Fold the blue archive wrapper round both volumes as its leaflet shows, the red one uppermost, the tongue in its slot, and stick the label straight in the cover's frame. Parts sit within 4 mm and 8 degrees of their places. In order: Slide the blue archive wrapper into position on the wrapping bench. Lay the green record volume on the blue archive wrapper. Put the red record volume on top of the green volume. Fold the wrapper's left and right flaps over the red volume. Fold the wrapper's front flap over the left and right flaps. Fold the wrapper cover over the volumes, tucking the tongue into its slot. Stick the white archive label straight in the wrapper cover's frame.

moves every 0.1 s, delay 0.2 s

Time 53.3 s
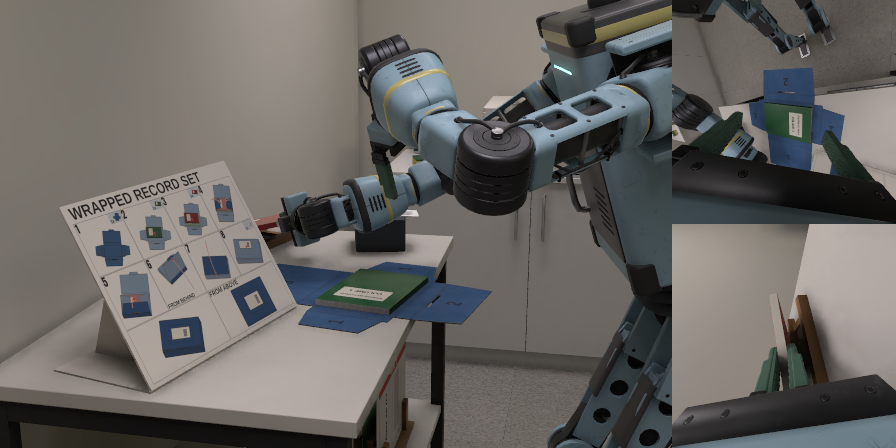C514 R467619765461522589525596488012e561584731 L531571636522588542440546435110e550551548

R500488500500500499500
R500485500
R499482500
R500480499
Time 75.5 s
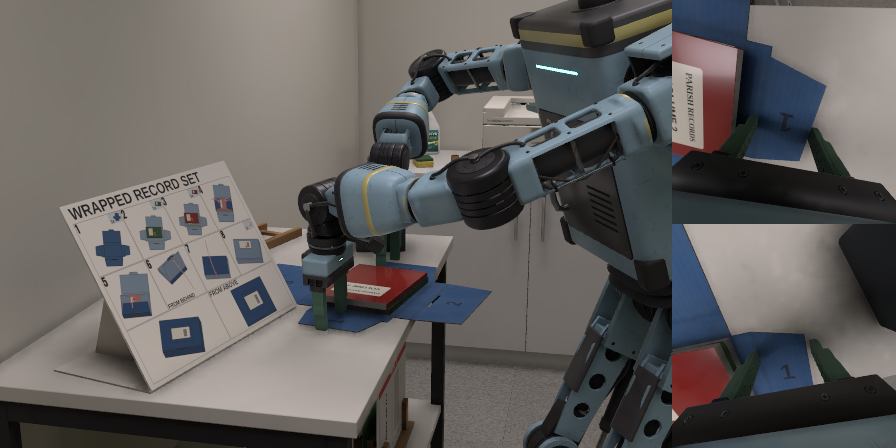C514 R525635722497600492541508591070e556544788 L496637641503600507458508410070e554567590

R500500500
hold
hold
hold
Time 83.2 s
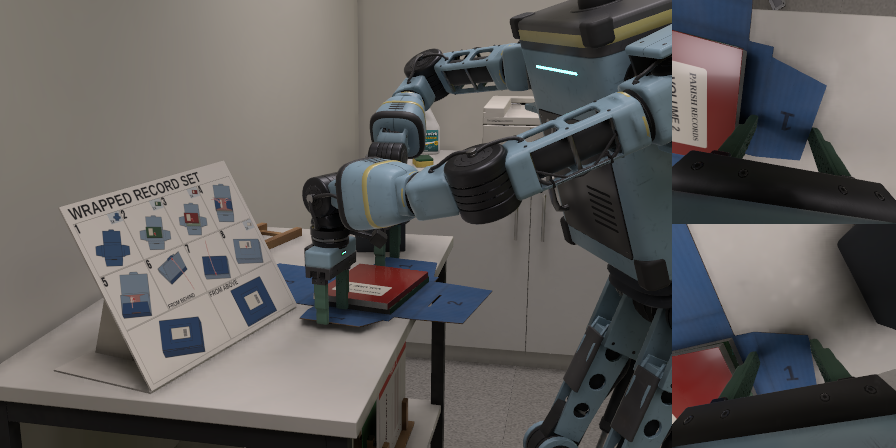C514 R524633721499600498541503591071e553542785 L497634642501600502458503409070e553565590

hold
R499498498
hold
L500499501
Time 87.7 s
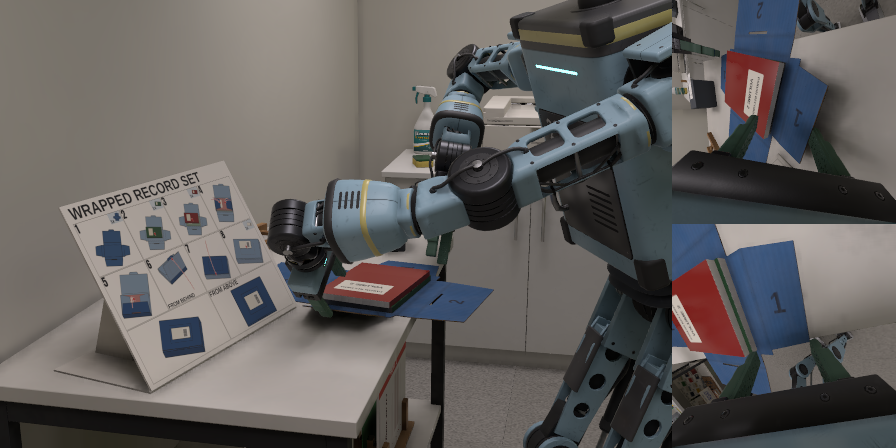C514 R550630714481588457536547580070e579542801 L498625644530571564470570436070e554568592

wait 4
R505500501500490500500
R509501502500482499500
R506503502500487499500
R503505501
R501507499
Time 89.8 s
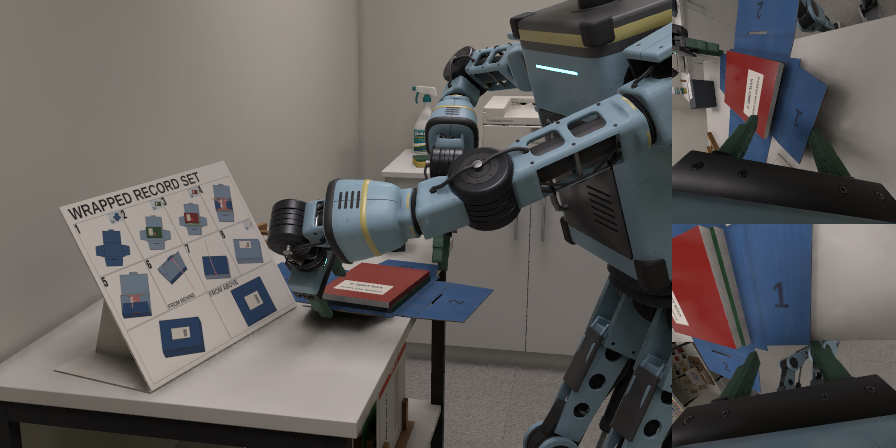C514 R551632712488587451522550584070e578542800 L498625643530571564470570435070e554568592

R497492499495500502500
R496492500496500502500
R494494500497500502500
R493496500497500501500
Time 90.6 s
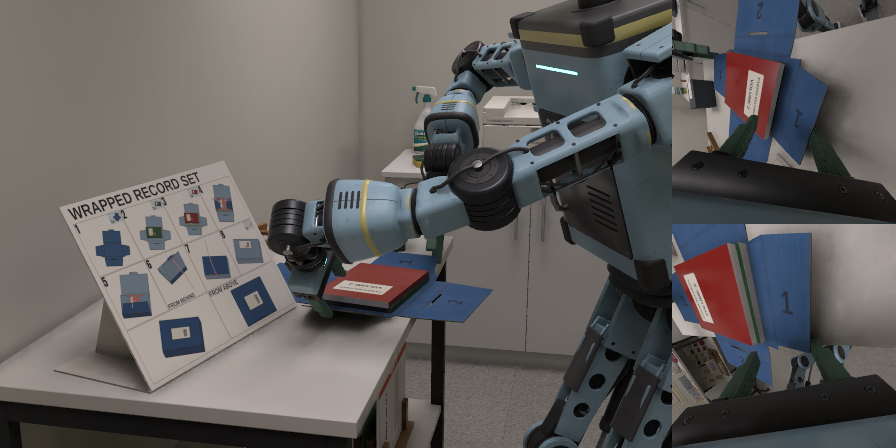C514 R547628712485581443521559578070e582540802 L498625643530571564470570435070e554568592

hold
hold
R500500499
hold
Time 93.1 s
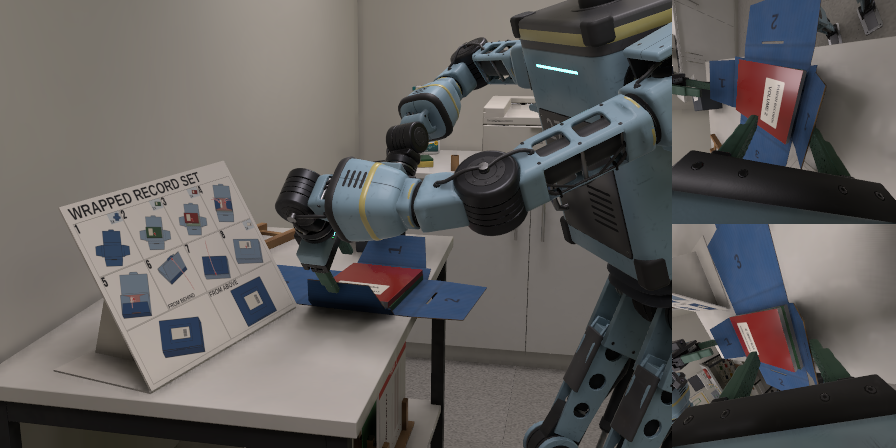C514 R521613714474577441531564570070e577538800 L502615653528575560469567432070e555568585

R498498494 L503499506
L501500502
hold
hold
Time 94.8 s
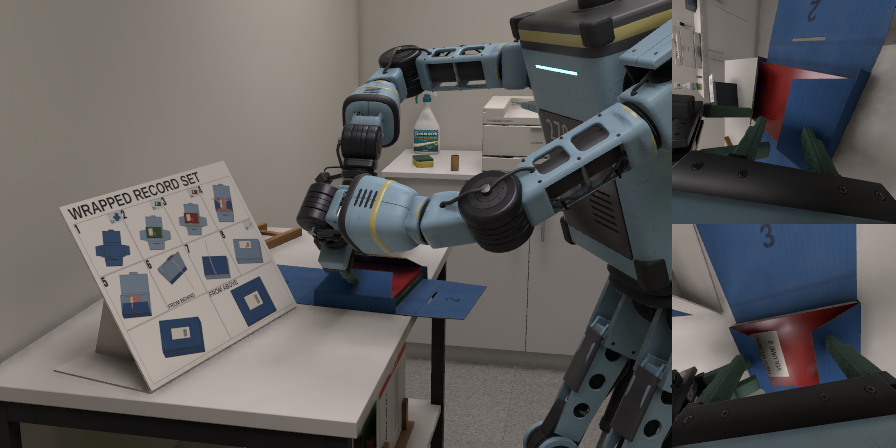C514 R506620684492597477535524591110e535539765 L509622670529565570475576439049e559576592

hold
hold
hold
hold
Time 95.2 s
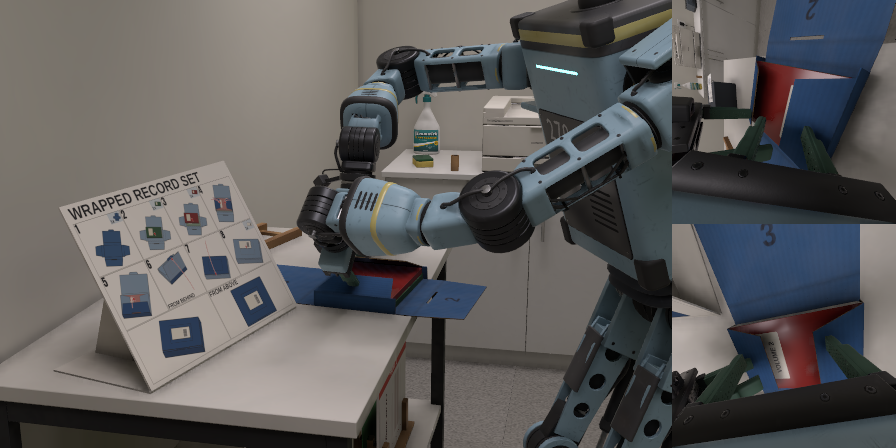C514 R506620684492597477535524591110e535539765 L509622670528566570475575439049e559576592

hold
R500509502507499498500 L500506500502499499480
R501517503513498495500e487500475 L500511499503499498500
R501518500513499495500e486501472 L500512497502499499500
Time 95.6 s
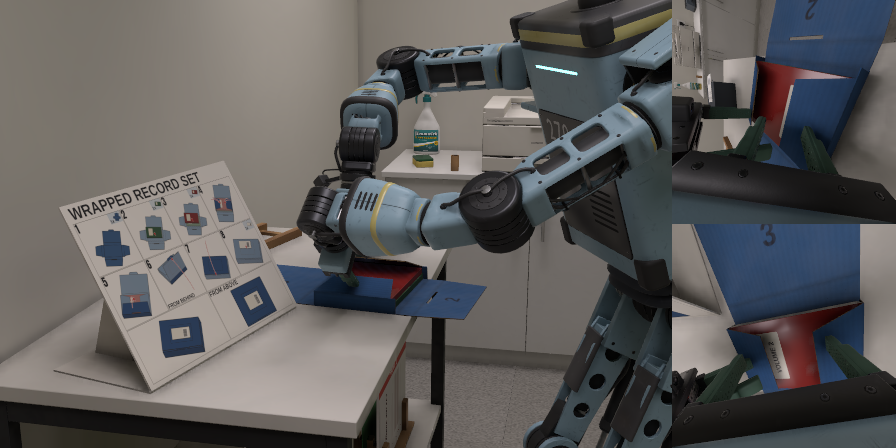C514 R506621685493598481534520592110e534539763 L509623670528565571476576440047e559577592

R499514499510500496500 L499508497501499500482
R500512500508500497500 L499505497
R500509500505500498500
R501506501
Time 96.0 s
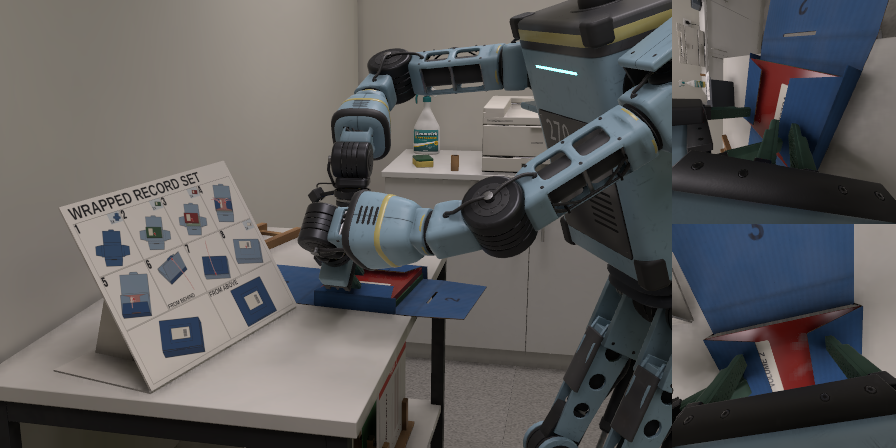C514 R506628685500600498534502594110e529541752 L509627668528563573477578441014e560579593

R501504501501500500491 L499499498500501501500
R501504502 L496491489499502504500
L494481477499504509500
L499476470497509517500
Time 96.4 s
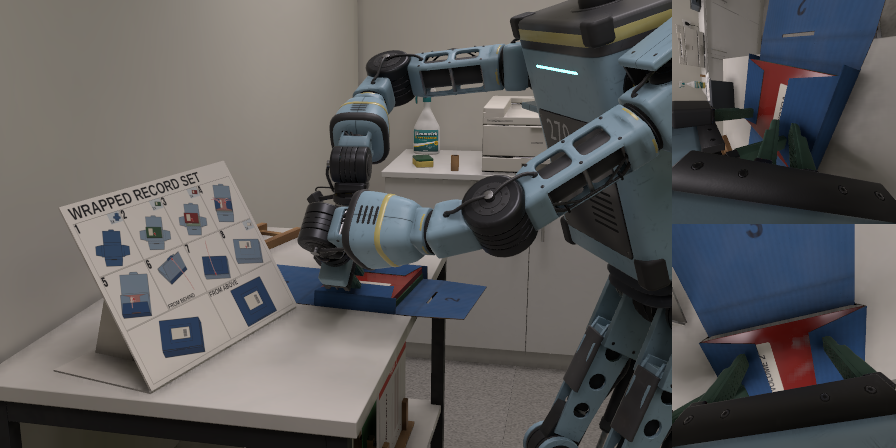C514 R506629684500600499534501594102e528541751 L508625666527564572474577441014e560578591

L506476470495513523500e506492455
L514480476494516526500
L520486482493518526540
L524491488492519525540
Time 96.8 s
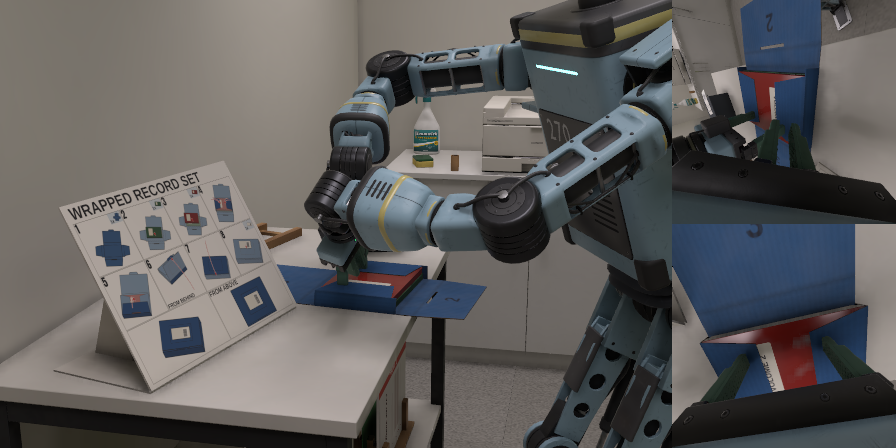C514 R506629684500600499534501594102e529541751 L510615654516576563441559444014e563575573

L527494493491519524540
L530497496490520523535
L531500498489520521500
L532503500487521520500
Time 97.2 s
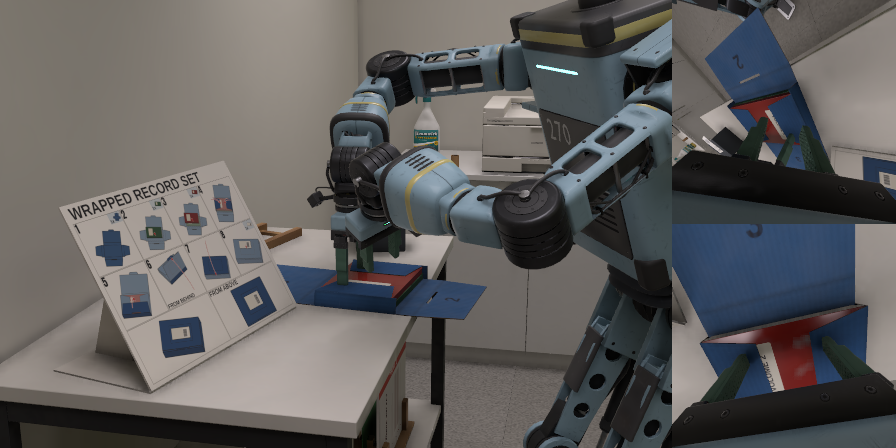C514 R506629684500600499534501594102e529541751 L522612650501587549411523461059e567573561

L533506501486521519500
L534508503485522518500
L534511504485522517500
L533515505484522515500
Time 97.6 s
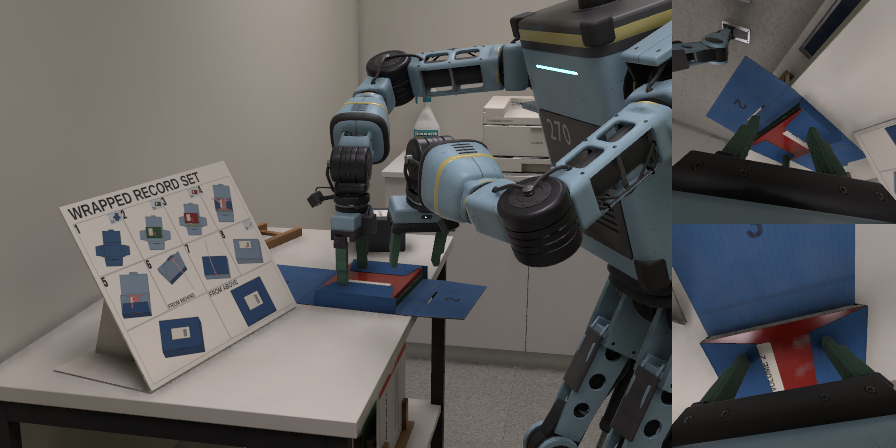C514 R506629684500600499534501594102e529541751 L537614650487594532401489491065e567572560

L531518506484521513500e489499519
L526521505485518511500
L520522504487514508500
L513521503493507504500
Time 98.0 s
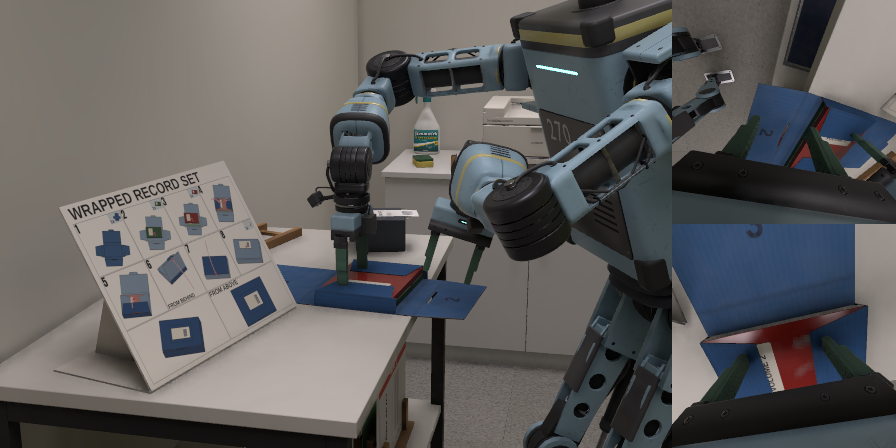C514 R506629684500600499534501594102e529541751 L551622652474595515408470527065e563572567

L506519502498502501500
L503512500
L501504500
hold
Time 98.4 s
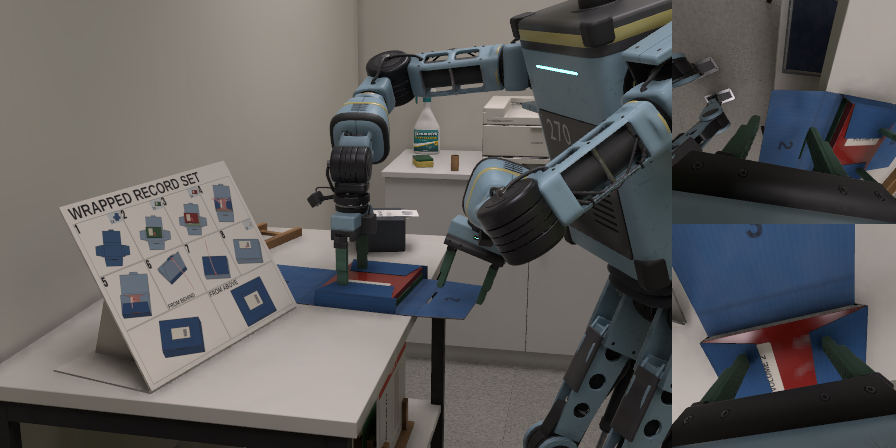C514 R506629685500600499534501594102e529541751 L555630653471595511412469535065e564575570

hold
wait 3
R501504501501500499504 L497510502501500503500
R500505500 L495518504502499506500
R500506499 L494517504502499506500
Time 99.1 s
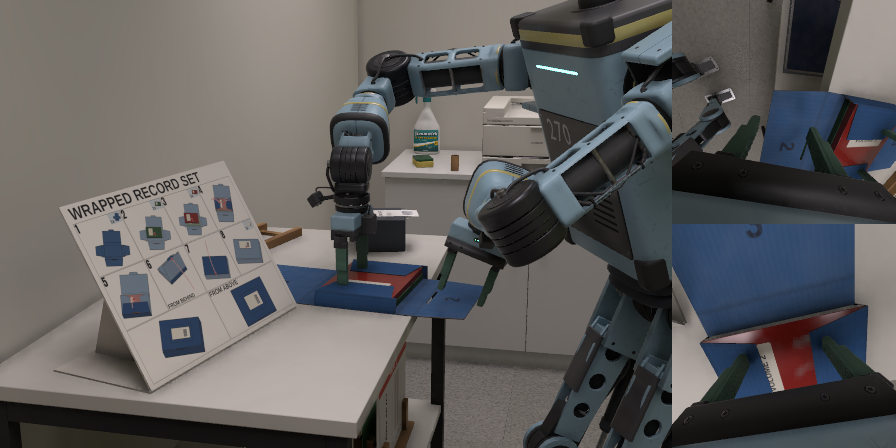C514 R506629685500600499534501594105e529541751 L554633654468594512412466534065e564576570

R499505498 L492511504502500506500
L492505502502500504500
L493498502502500503500
R500505499 L495492501501500503500
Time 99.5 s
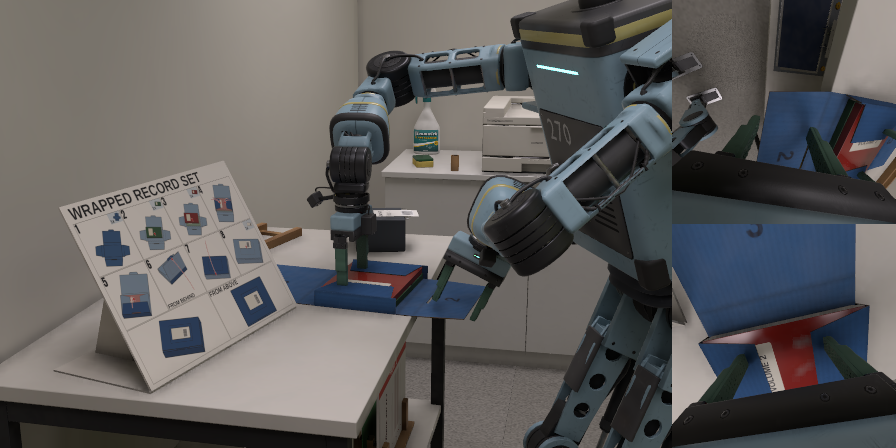C514 R506629684500600499534501594105e528541751 L552637655462591514415459533065e566579571

L498488501502500504500
L497484501502500505500
L497481501502500506500
L495478501503500507500
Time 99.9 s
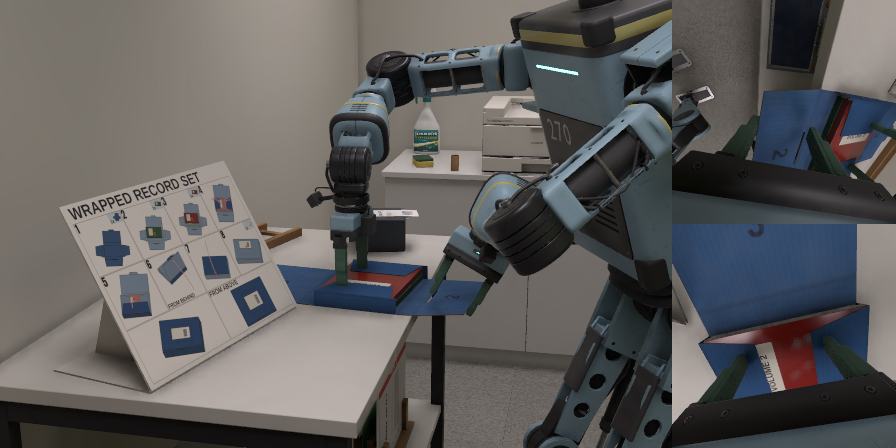C514 R506629684500600499534501594105e528541751 L551632655457589516417454532065e566578570

L493476502503500507500e495491498
L490472503504500510500e493489500
L486470505505500512500
L481472507505500513500
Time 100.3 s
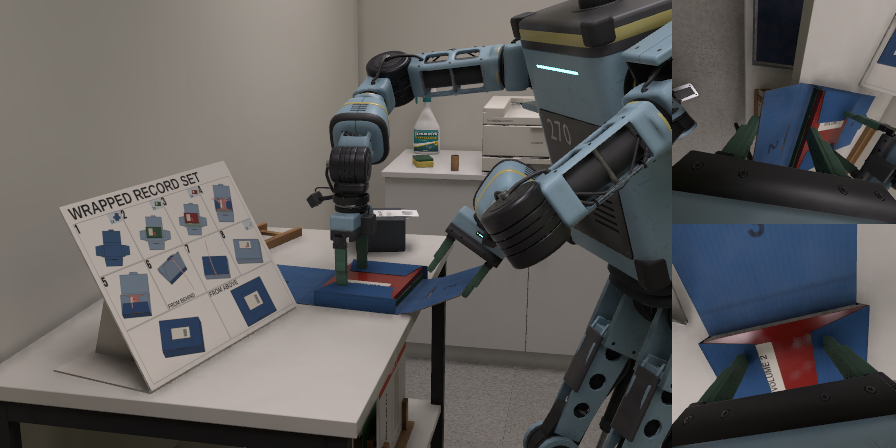C514 R506629684500600499534501594105e528541750 L548621656446582521424442529065e564574569

L476477509505500514500
L470487511504500511500
L466495513503500506500
L466501513502500504500
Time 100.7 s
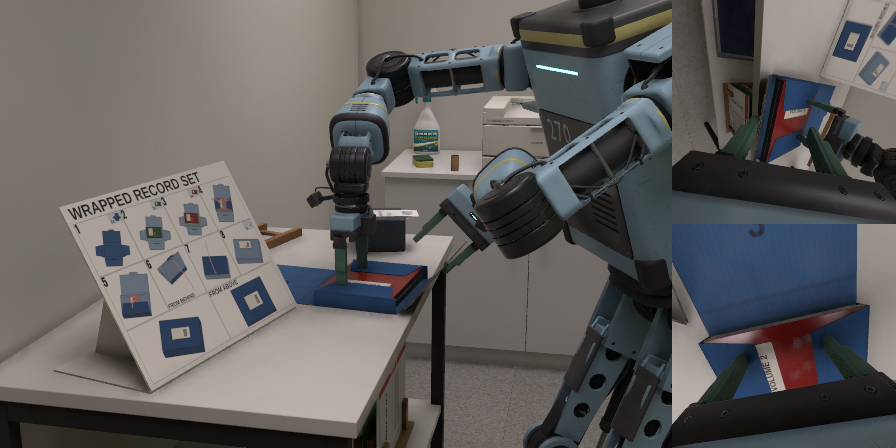C514 R506629684500600499534501594105e528541750 L538611660432569526436427525065e562572570

L468504511501500504497
L473506510501500503500
L478509508501500501491e497498507
L483514506
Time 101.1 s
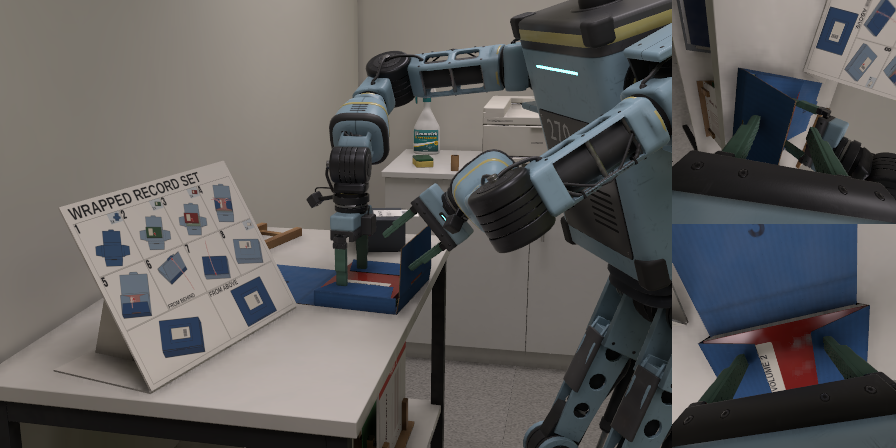C514 R506629684500600499534501594105e528541750 L525612665428565527440424523062e560571574

L486518504500500501483
L493524502
L496525500500500500460
L501527498500500499461
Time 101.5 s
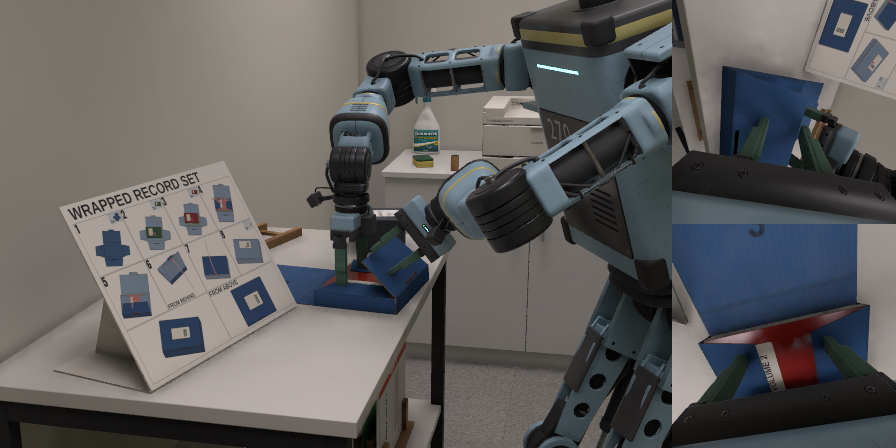C514 R506629684500600499534501594105e528541750 L519619668428564527441423523038e560573576

L502522498
L501514499
hold
hold
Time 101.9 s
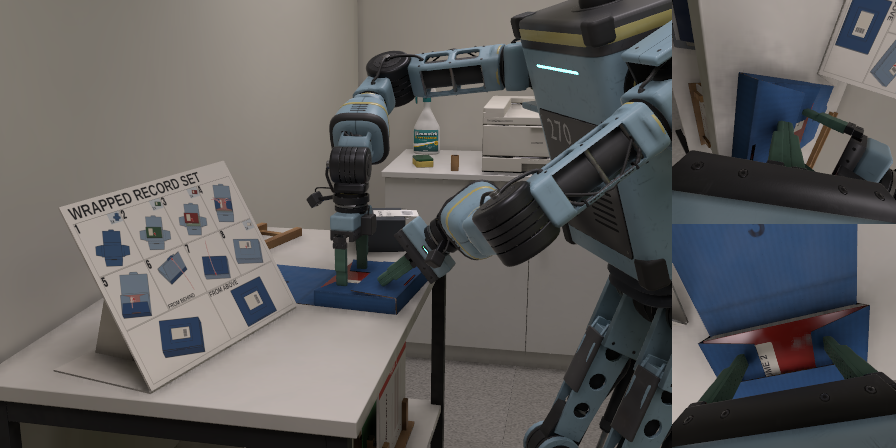C514 R506629684500600499534501594105e528541750 L520628667428564528441423523000e563577576

R494495503501507499500 L500505499
R487485506501515499500
R476479509501523499500
R470481512501528499465e500490502
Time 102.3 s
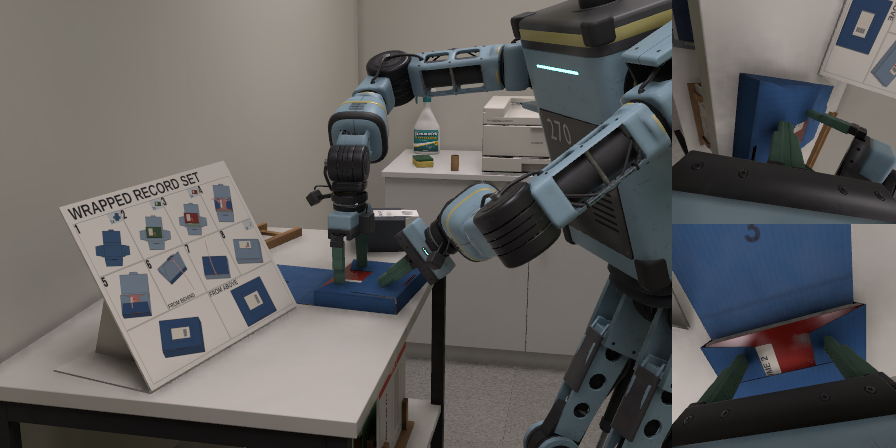C514 R503626685500600499544500590106e529540751 L520628667428563528441423522000e563578576

R465486515500531500500e499493500
R463491515500533500500e499498498
R463495516501533499500e498501493
R463499516501532499500e497504489
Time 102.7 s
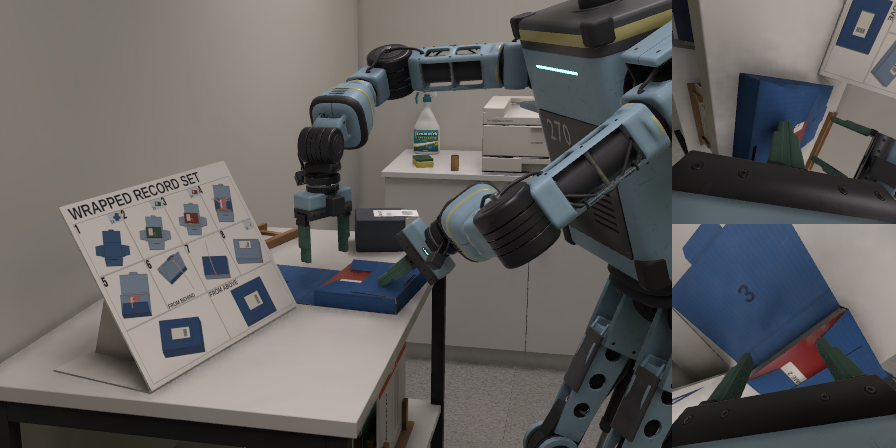C514 R488620691501600499580500560074e528538751 L520628667428563528441423522000e563578576

R462503516501532499500e497507487
R462507516501533499500e495510482
R464511516501532500500e495513478
R465514515501530500500e496516472
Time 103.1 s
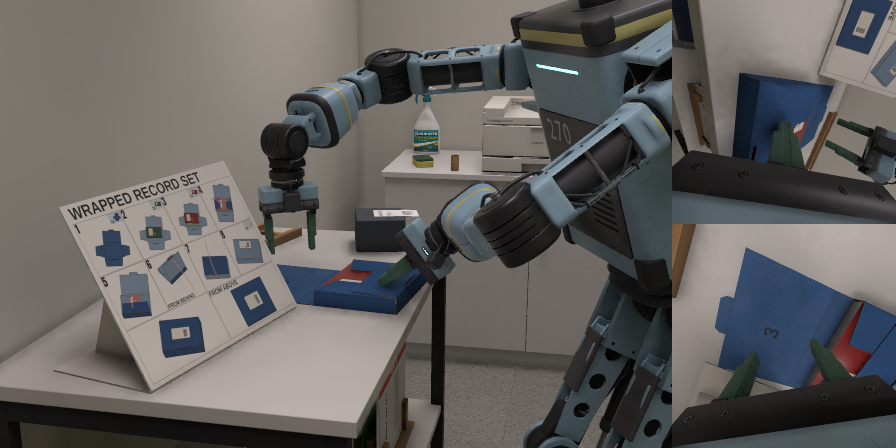C514 R471620698503600499599497513071e526541745 L520628667428563528441423522000e563578576

R471517512501526500500
R478520509501521500500
R484519507501514500500
R490520504501507500500
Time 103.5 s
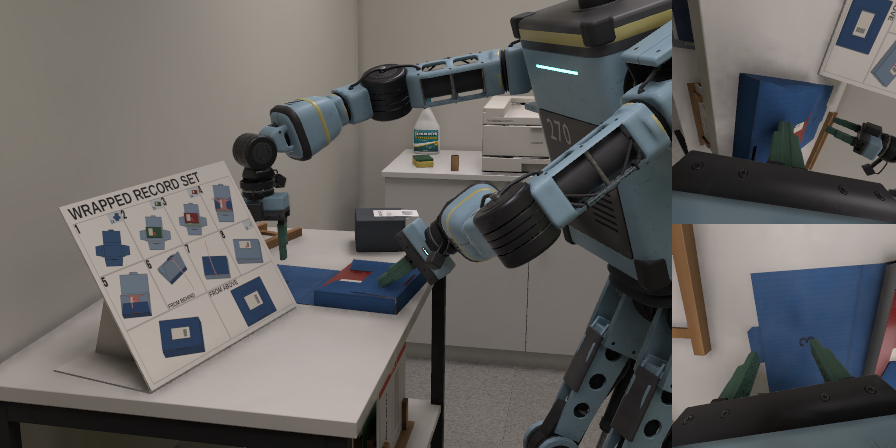C514 R459627704504600498596496473071e525549731 L520628667428563528441423522000e563578576

R495518502500503500500
R498513501500501501500
R499507501
L500505499499500499500
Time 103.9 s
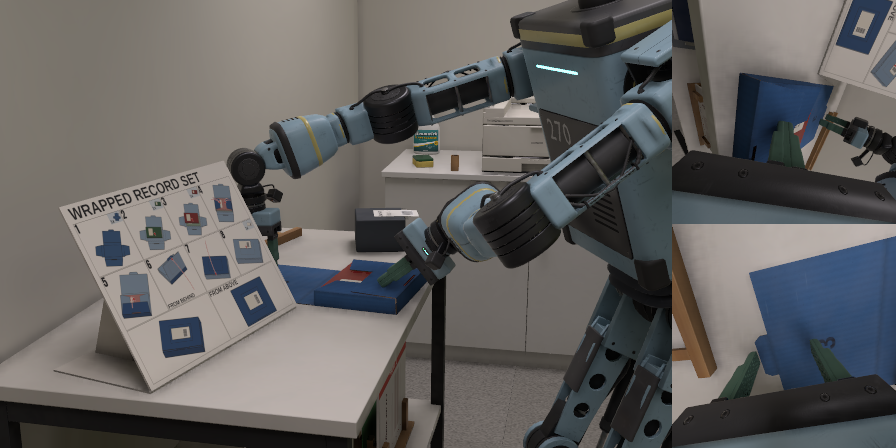C514 R456634705504600498594496466071e527556718 L520628667428563528441423522000e563578576

hold
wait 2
R500502500
R500503500e502505486
Re503506482
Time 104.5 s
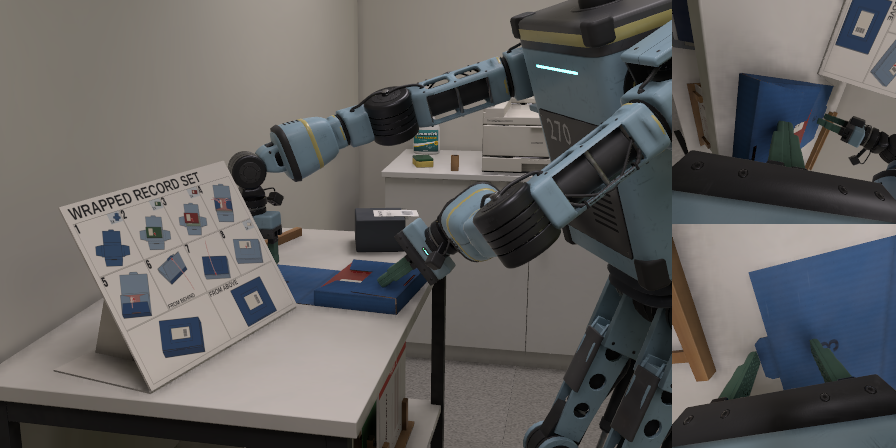C514 R456635705503600499594497466071e527557719 L520628667428563528441422523000e563578576

hold
R500502500
hold
hold
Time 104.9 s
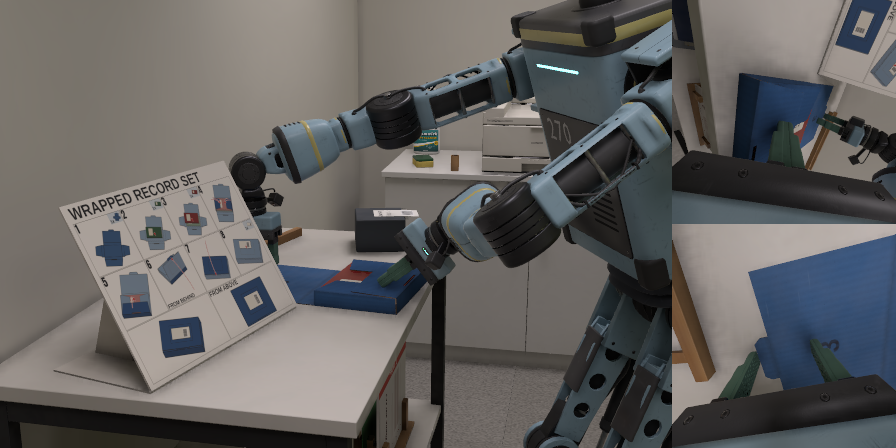C514 R456635705503600499594497466070e528558714 L520628667428563528441422523000e563577576

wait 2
R500499501e497496512
R501496502500501499500e495491525
R502494502e496491524
R501493500e498493516
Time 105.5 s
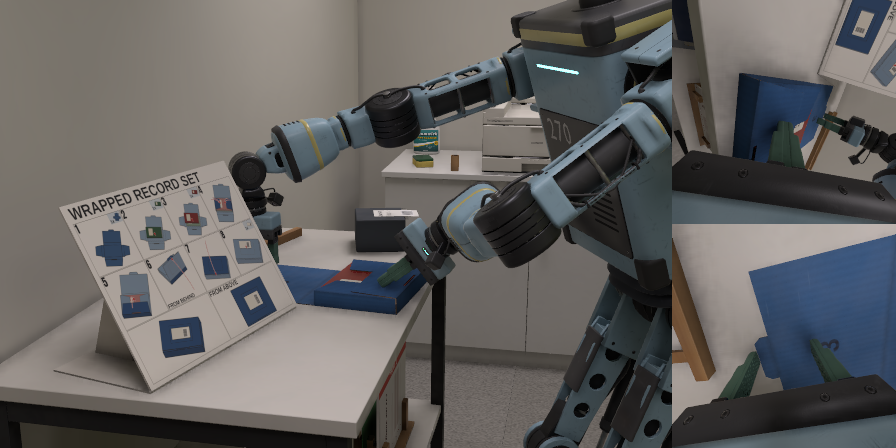C514 R456634706504600499594496465071e527556719 L520628667428563528441422523000e563578576

Re499496507
hold
hold
hold
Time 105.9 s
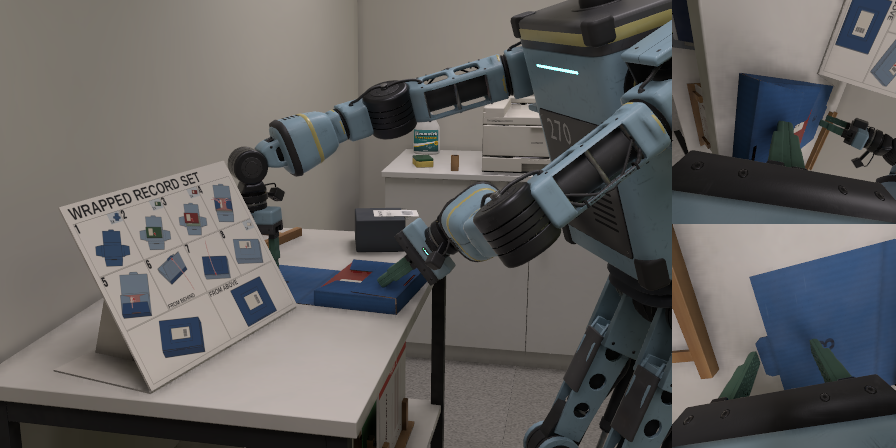C514 R457633705504600499594496465071e526554724 L520628667428563528441422523000e563578576

hold
R500500502 L500505501 B500500501
R501500506 L500505503499501499500 B500500504
R502500510500501500500 L500505506499502499500 B500500508
R503501514500503500500 L500505508500502498500 B500500511
R503501517500503500500 L500505510500503498500 B500500513
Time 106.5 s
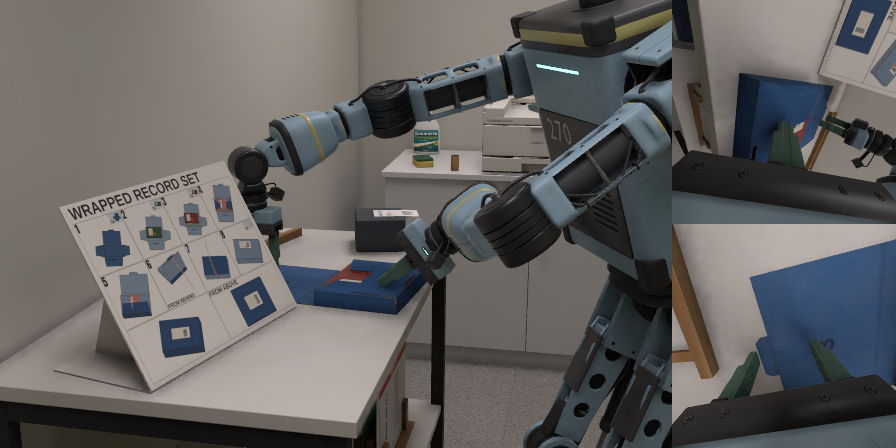C514 R457632706504600499594496466071e525553727 L520628667428563528441422523000e564578577

R504501519500503500500 L500505512499503499500e495498509 B500500515
R506500521500504500500 L501505514499503499500 B500500517
R506500524500504500500 L501505515500504499500 B500500519
R506500525500504500500 L501505516500505499500 B500500521
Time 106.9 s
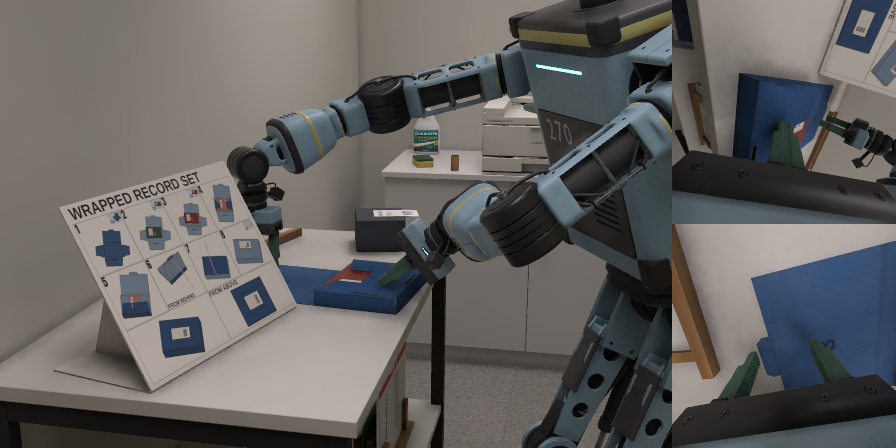C514 R457632706503600499594496465071e523551733 L520628667428563528441423523000e566577577

R507501526500504499500 L501505517499505499500 B500500522
R507501527500504499500 L501505517499504498500 B500500522
R507501526500505500500 L501505517500504498500 B500500522
R507500525500505500500 L501505517500504499500 B500500522
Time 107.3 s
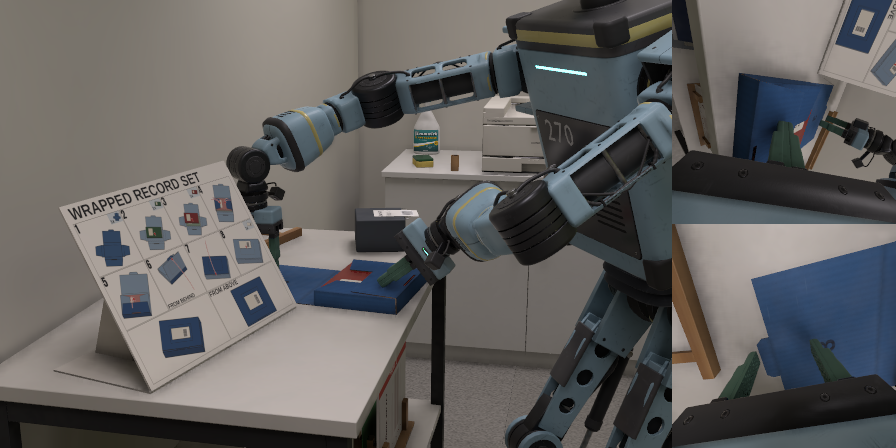C514 R457632706504600499594496465071e520550738 L520628667428563528441423523000e570577577

R506500525500504500500 L501505516499504499500 B500500521
R506500524500504500500e505494520 L501505515499504499500 B500500519
R506501521500503500500e504494518 L501505514500504499500 B500500517
R504501518500503500500 L501505512500503499500 B500500516
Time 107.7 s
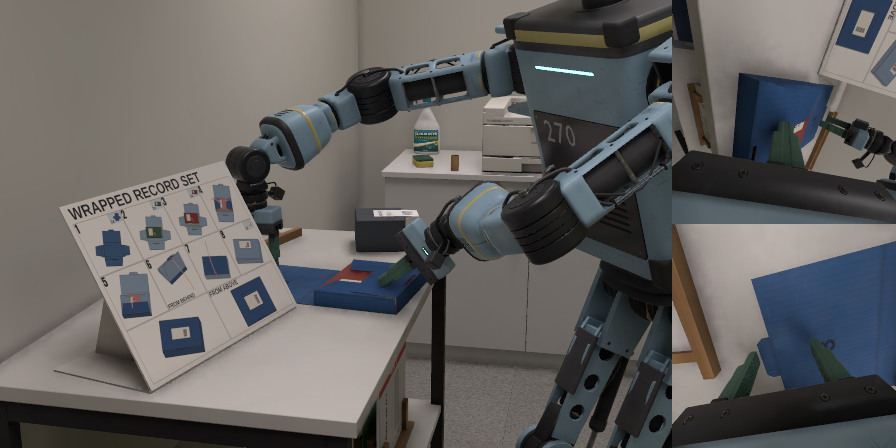C514 R457632706503600499594496465071e517548742 L520628667428563528441423523000e574577578

R504502516500503499500 L501505511499503499500 B500500513
R503500513500502500500 L501505508 B500500510
R502500510 L501505506500501498500 B500500508
R501500505500501500500 L500505504500501498500 B500500505
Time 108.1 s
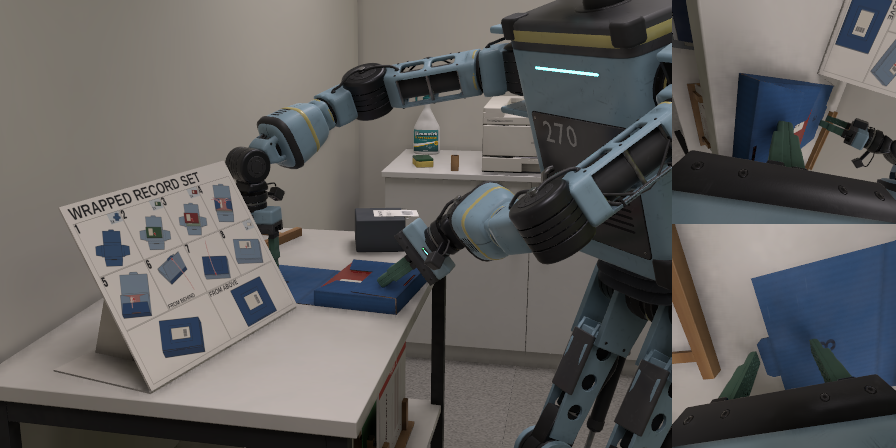C514 R457632706504600498593496465071e516546743 L520628668428563528441422523000e577577579

Le498497502
hold
hold
R499501500 L499500500500500500500
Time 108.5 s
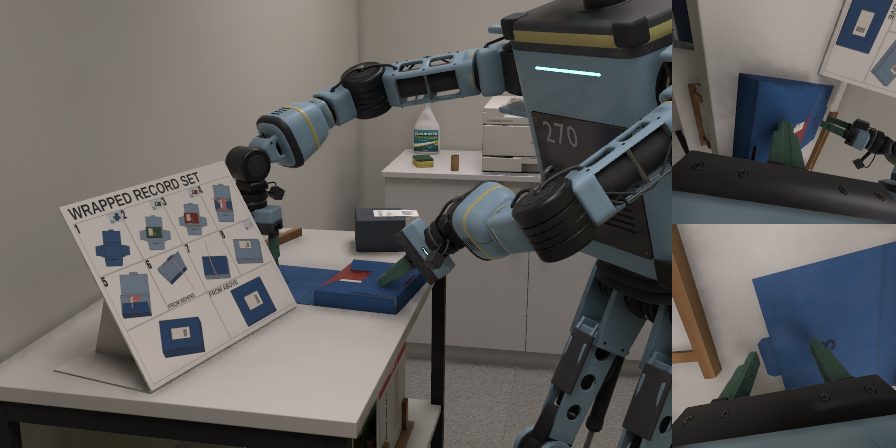C514 R457632706503600499594496465071e515546744 L520628668428564528441423523000e577576579

R496503499
R494505498
R496507498
R498508500
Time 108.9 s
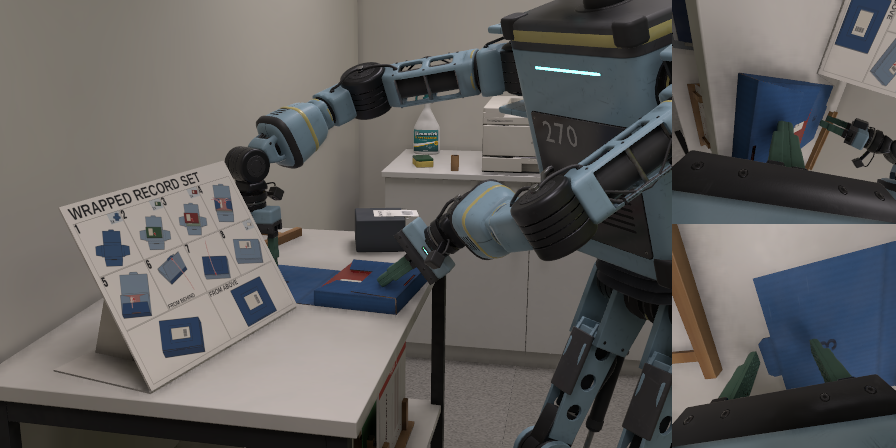C514 R456633706503600498594496465071e515547742 L520627668428563528441423523000e577576579

R498508500
R499507500
R500505500
hold
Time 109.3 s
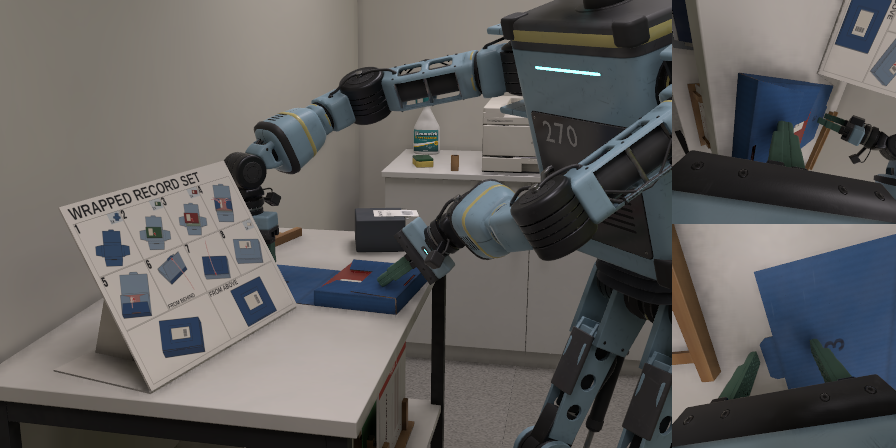C514 R455636705503600499593496465070e515549740 L520627668428563528441423523000e577576579

hold
hold
hold
hold
hold
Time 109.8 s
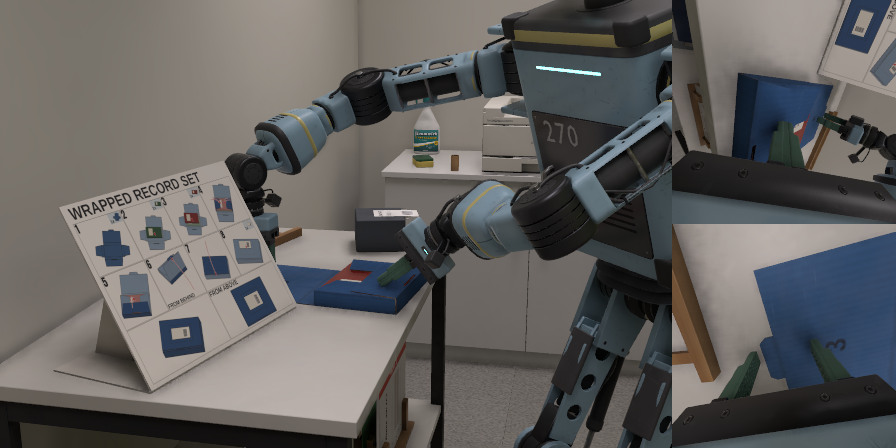C514 R455636705502600499593497465070e515549740 L520627668428563528441423523000e577576579

R503503500500499499500
R505502500
R506502499
R506502498
R506502498
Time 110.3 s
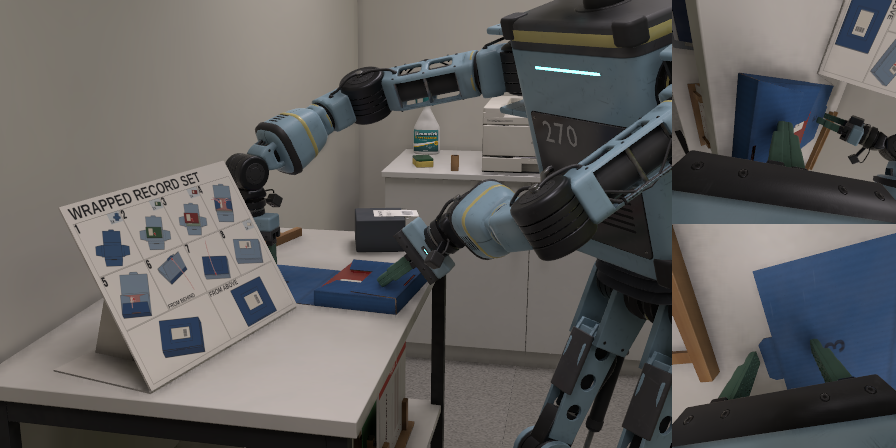C514 R456636705502600499594498465071e515549741 L520627668428563528441423523000e577576579

R505501499
R504501499501500501500
R504500499502500504500
R503498499502500505500
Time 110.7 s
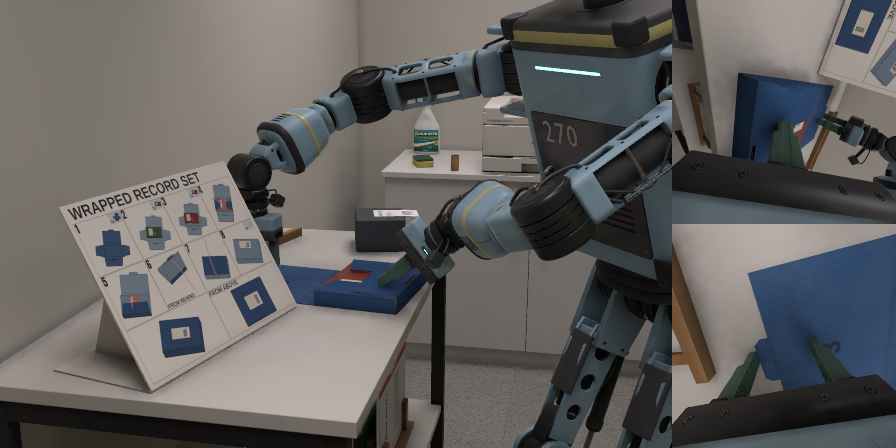C514 R457636705501600500594499465072e515548743 L520627668428564528441423523000e577576579

R503498499503499506500
R502498499503499507500
R502498500503500507500
R501499500
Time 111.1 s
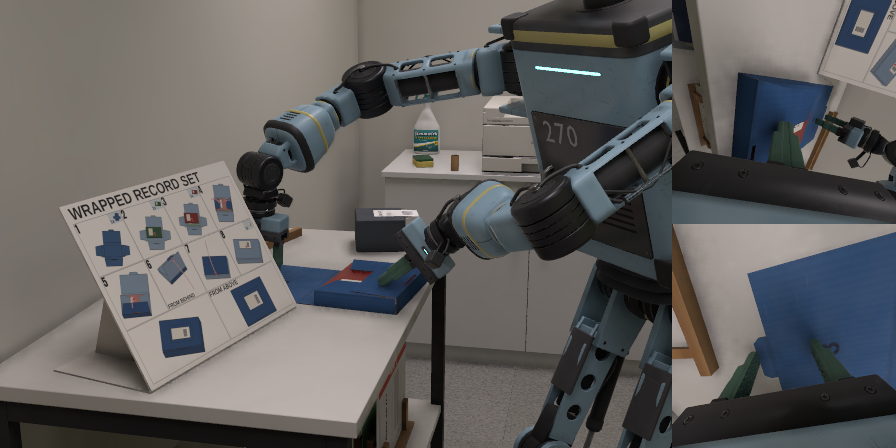C514 R458635705491600503594510466070e516545747 L520627667428563528441423523000e577576579

R501500500500500501500
R500501500
hold
hold
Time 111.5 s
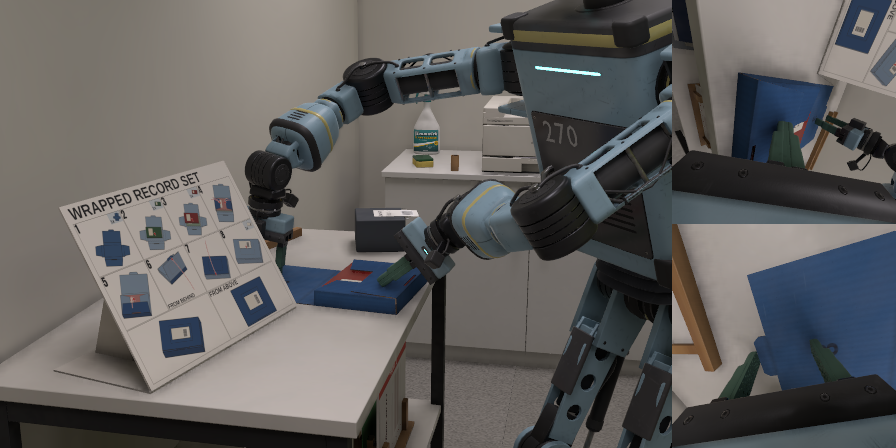C514 R458634705487599505593514466070e517545748 L520627667428563528441423523000e577576579

hold
R499501500
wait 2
R496501498499501496500 L499503500
R493501496497501491500 L499504500
R491502494496500490500 L499505500
R492504494497500492500 L499507500
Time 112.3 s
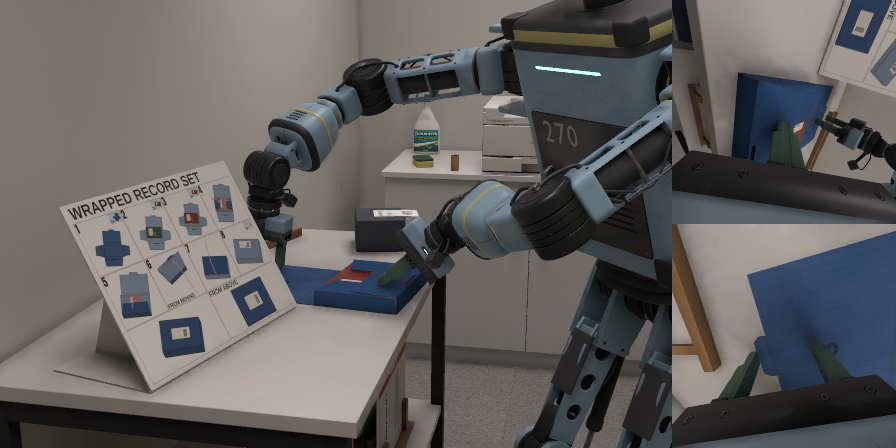C514 R457634704492600503593509465071e516546744 L520627667428563528441423523000e577576579

R495506495498500495500
R498506496498500497500 L499508500
R500504498
R502504498
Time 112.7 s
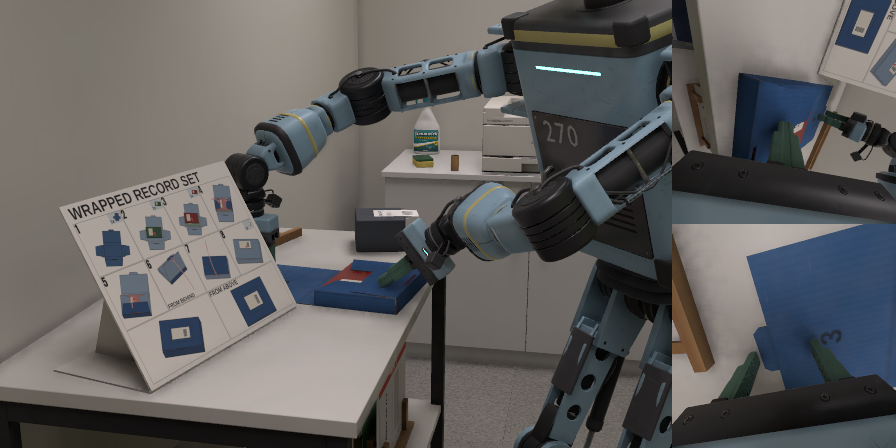C514 R455636702502600499594498465070e514550738 L520628667427563528442422523000e577576579

R504504497
R506504497500500499500
R506503497e499497500
R506503497
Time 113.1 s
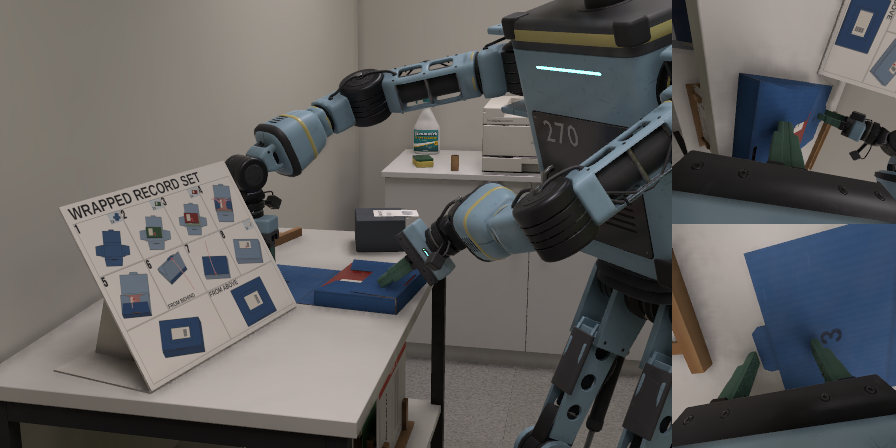C514 R455636701501600499593498464071e514549739 L520628667427562528442422523000e577576579

R505502497500499499500
hold
R505501497500499500500
R505501497501499501500
